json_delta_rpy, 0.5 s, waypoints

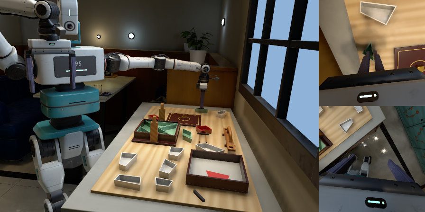R 401 -183 323, 0 0 -100, 0 -100 0, 128. L 234 816 62, -5 5 -100, 66 -74 -7, 16. Base. Camera 1326 -443 519, -75 61 -27, 62 78 4

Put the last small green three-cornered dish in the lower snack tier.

{"right": {"position": {"x": 0.0, "y": 0.1, "z": 0.0}}, "left": {"position": {"x": 1.7, "y": 0.9, "z": -24.6}, "rotation": {"roll": 0.5, "pitch": 0.5, "yaw": 0.0}}}
